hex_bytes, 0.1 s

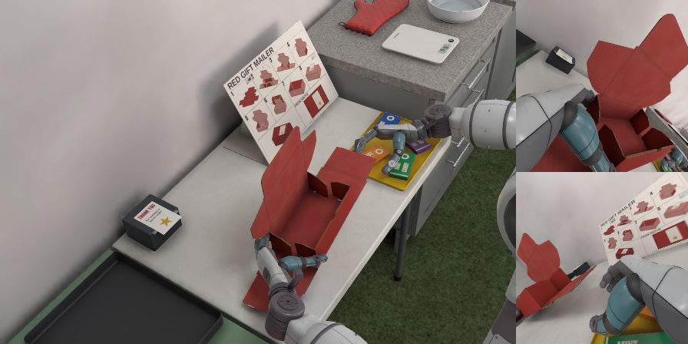R 241 1287 1351, -53 38 -75, -84 -19 50, 66, tips 21 15 153, 30 101 154, 6 101 154. L -6 1250 1021, 55 30 78, 82 0 -58, 119, tips 20 26 146, 30 -133 150, 6 -130 153. Base. Camera 1338, -6 69 72, 100 8 0

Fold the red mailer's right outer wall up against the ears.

7F986288484C8127DE7248008008008008008008008008008008008008008008000008008008007FC811805800800800800800800
